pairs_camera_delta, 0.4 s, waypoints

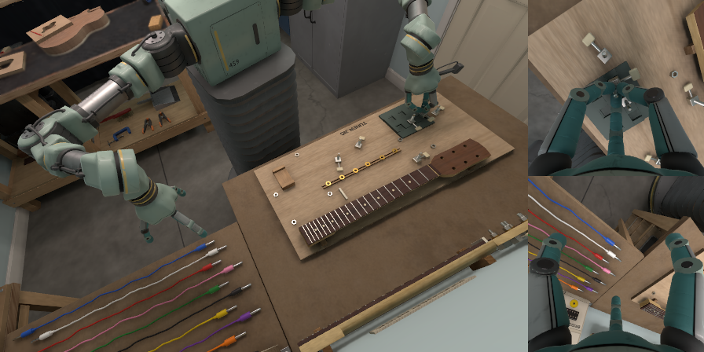R -224 116 652, 17 52 84, 83 -53 17, 142, tips 0 -82 147, 71 41 147, -71 41 147. L 531 -227 838, 46 57 68, 33 60 -73, 3, tips 0 10 146, 9 -5 146, -8 -4 146. Base. Camera 739, -16 -52 -84

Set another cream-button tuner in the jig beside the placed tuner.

R: position x=+0 y=+0 z=+0 rotation rx=+0.5 ry=-0.1 rz=+0.0 | L: position x=-3 y=+4 z=+7 rotation rx=-0.4 ry=+0.5 rz=-0.8 grip=-3 thumb thumb_x=+0 thumb_y=-12 thumb_z=-6 index index_x=-14 index_y=+9 index_z=-10 middle middle_x=+13 middle_y=+7 middle_z=-8 | base forward=+0 left=-1 turn_left=+0.0
